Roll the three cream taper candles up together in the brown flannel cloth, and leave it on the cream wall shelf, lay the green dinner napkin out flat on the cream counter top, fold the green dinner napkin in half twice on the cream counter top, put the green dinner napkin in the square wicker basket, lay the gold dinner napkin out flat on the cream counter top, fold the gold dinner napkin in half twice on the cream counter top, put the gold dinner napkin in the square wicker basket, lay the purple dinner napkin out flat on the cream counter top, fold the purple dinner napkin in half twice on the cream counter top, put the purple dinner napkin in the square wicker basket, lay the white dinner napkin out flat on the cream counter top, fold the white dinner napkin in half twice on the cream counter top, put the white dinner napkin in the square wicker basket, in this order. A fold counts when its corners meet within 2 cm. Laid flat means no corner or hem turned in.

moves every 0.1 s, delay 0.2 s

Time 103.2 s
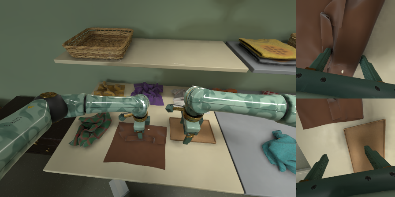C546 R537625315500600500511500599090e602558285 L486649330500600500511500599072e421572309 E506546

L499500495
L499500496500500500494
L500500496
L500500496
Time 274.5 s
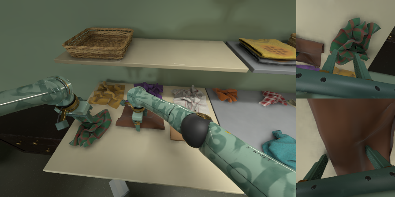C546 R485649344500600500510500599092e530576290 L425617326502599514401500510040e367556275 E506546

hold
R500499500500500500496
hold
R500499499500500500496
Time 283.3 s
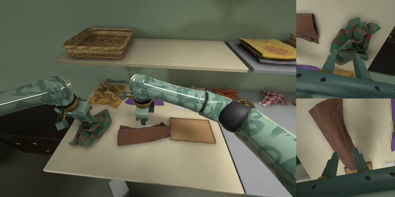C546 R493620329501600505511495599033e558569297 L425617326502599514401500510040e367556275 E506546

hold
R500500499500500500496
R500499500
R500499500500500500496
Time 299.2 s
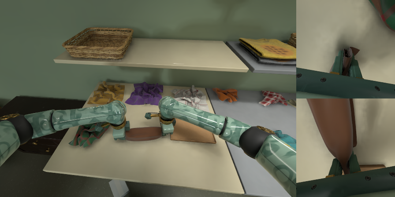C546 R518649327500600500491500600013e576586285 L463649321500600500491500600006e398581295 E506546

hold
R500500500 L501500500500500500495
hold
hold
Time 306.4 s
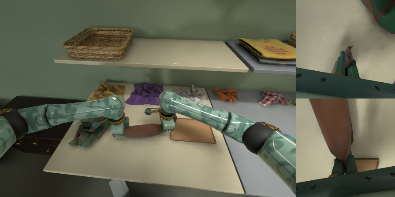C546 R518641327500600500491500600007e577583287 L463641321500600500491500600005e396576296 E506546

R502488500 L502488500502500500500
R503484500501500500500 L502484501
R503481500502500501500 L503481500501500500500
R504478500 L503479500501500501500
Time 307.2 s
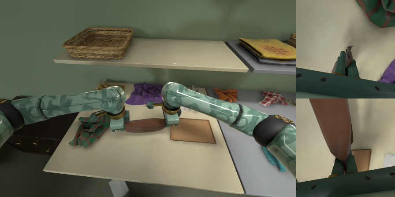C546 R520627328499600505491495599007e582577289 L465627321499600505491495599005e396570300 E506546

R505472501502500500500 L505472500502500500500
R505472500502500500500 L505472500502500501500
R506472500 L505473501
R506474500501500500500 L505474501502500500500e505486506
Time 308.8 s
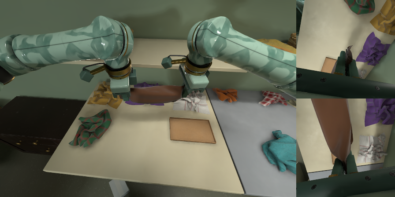C546 R531579332498598518491482598007e594545291 L476579326498598518491482598005e406536310 E506546

R510473508502500500500 L509473507503500500500
R510475508502500500500 L509475507503500500500
R509477509503500500500e502492498 L510477508503500500500
R509480509503500500500 L510480509503500500500
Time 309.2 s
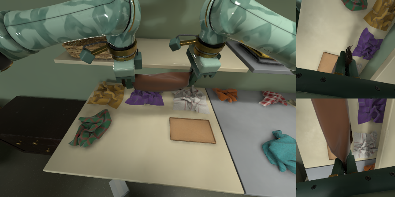C546 R535567335498598522491478597007e596538290 L480567330498598521491478597005e411528310 E506546

R509484509503500500500 L509484509503500500500
R509486510503500500500 L509486510503500500500
R509487512503500500500 L509487511504500500500
R509488514503500500500 L509488513504500501500
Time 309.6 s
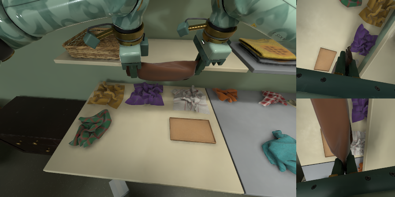C546 R539559339498597526491474596007e597534290 L484560334498597525491475596005e416522310 E506546

R510488515503500501500 L510488515503500501500
R510489517503500501500 L511489517503500500500e515500503
R511490518504500500500 L511490518504500500500e516504504
R510491519504500500500 L510491519504500500500e515502503
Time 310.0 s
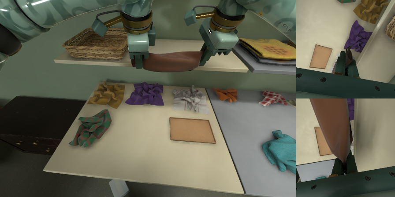C546 R544554346497595530491470595007e597533289 L489554340496596529491471595005e421519311 E506546

R509491520 L510491520503500500500e515501502
R509492520503500500500 L509492520503500500500
R508494520504500500500 L508494520504500500500
R507495519 L508495519
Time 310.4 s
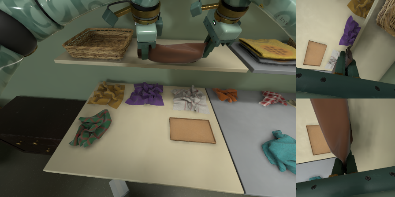C546 R548551354497594533491467594007e595534291 L493551349496594533491467594005e428520312 E506546

R506497518503501500500 L507497518503500500500
R505499518 L505499518503500500500
R505501518502500500500 L505501518
R504503519 L505504518
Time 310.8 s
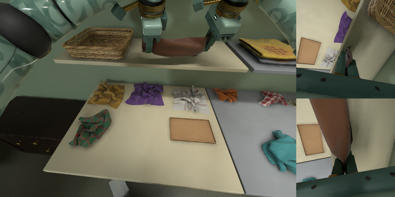C546 R552549363497593537491463592007e591535293 L496549357496593537491463593005e435521313 E506546

R504506519 L504506519502500500500
R503507519502500500500 L504507520
R503508520 L504508520
R503509519 L504509518502500500500
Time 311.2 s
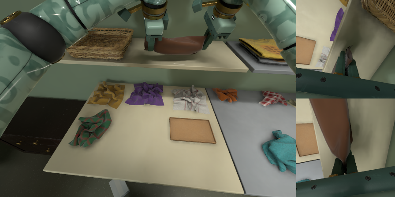C546 R554551371496593538491462592007e586536295 L498552366496592538491462592005e440525313 E506546

R503508517502500501500 L504508517
R503507514 L503507515502501499500
R502506512 L503506512
R501504509 L502504508502500500500
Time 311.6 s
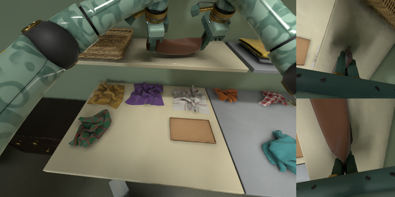C546 R556555379496592539491460591007e581538297 L500556374495592539491461592005e446528313 E506546

R500501505 L501502505
R500500501
hold
R500499499501500500500 L500499499
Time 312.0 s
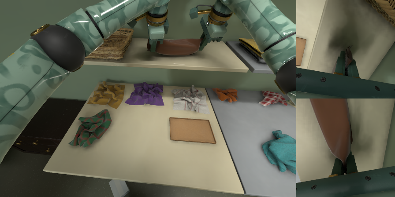C546 R556557383496592540491460591007e578538298 L501558378496591540491459591005e449530313 E506546

hold
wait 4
R499498498
hold
hold
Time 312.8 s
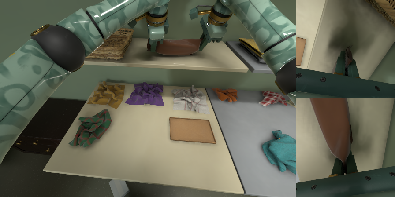C546 R556558383496591541491459591007e578538298 L501558378496591541491459591005e449530313 E506546

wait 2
R500500500 L500500499
R500502500 L500502500
R499504500 L500504500
R500505500 L500505500
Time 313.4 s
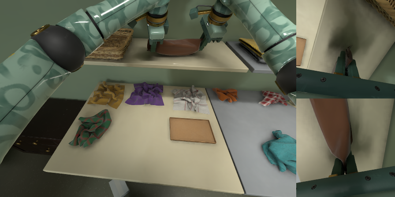C546 R556558383496591541491459591007e578538298 L501558378496591541491459591005e449530313 E506546

R500505500 L500506501
R500505500 L500505501
R499504500 L500504500
R499502500 L500502499
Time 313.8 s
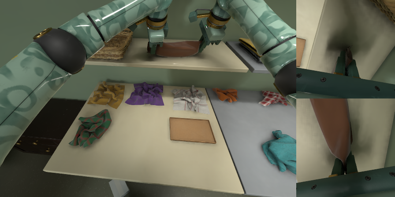C546 R556560383496591540491459591007e579539298 L501561378496591540491459591005e449531313 E506546

L500501499
hold
hold
R500499499
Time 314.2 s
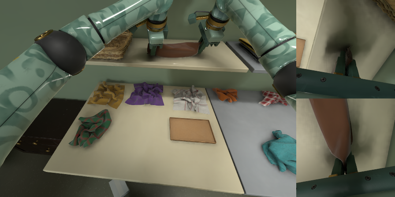C546 R556561384496591541491459591007e578540298 L501562378496591541491459591005e449532314 E506546

R500500499500500500505 L500499499500500500510
R500499499 L500498499500500500507
R500498499500500500514 L500498500500500500509
R500497499 L500497500
R500497499500500500511 L500496499500500500512
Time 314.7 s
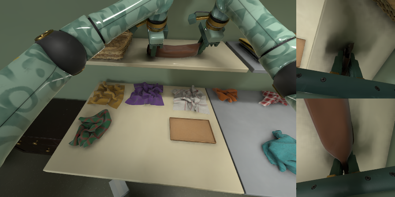C546 R556561384496591540491459591012e578540298 L501562378496591540491459591013e449532314 E506546

R500496499 L500496499
R500495499500500500503 L500496499
R501495499 L498495499
R503494499 L496494498500500500505
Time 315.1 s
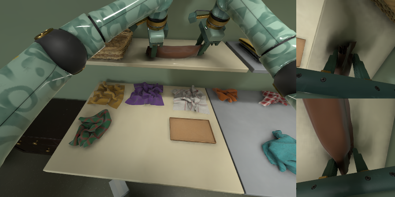C546 R556560383496591540491459591034e578540298 L501561378496591540491460591036e450531313 E506546

R506493499 L493493497
R508493498500500500505 L491493497
R509492497 L490492496
R509491498 L490492496500500500505
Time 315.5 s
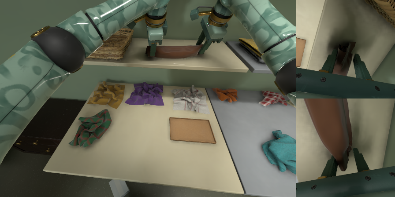C546 R557558383496591540491459591037e578538298 L499558378496591540491459591041e448530313 E506546

R508491498 L491491495
R507491497 L493491494
R505489495 L494489493
R504488492500500500503 L495488490
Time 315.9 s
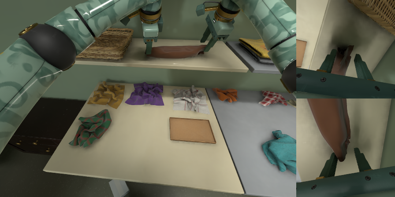C546 R561555383496591540491459591042e580536298 L495555376496591540491459591046e443529314 E506546

R503487489 L495487487
R502486487 L495486486
R501485486 L495486486
R501487486 L496487486
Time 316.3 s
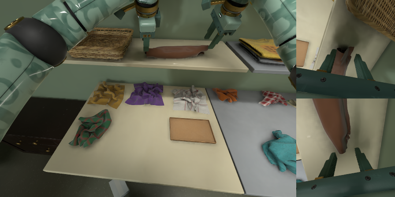C546 R563550379496591540491459591045e583535296 L493550373496591541491459591046e439526314 E506546

R501490489 L497490489
R501494492 L498493493
R500497496 L499497496
hold
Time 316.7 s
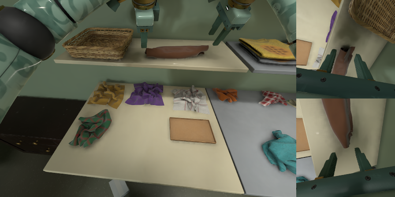C546 R564545374496591541491459591045e587533295 L491545367496591541491459591046e435522313 E506546

hold
hold
R498500496500501500500 L499500497500499499505
R496501492499501500504 L496501494500497498510
